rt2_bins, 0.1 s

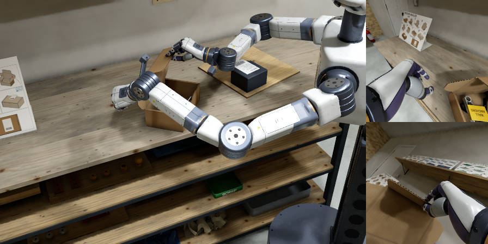R 684 -33 253, 86 -1 -51, 51 -2 86, 0, tips 15 43 123, 18 57 127, 6 45 63, -10 43 56, -22 42 51. L 756 231 214, 8 -60 -79, -99 -16 3, 12, tips 15 -28 125, 15 -65 125, 6 -44 75, -10 -40 67, -21 -39 60. Base. Camera 168 1437 1121, 24 -76 -61, -96 -28 -3

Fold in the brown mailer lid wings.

0 128 128 127 128 127 128 254 128 128 128 128 128 128 128 128 128 128 128 128 128 128 128 128 128 128 128 128 128 223 128 128 128 128 128 128 128 128 128 128 128 128 128 128 128 128 128 128
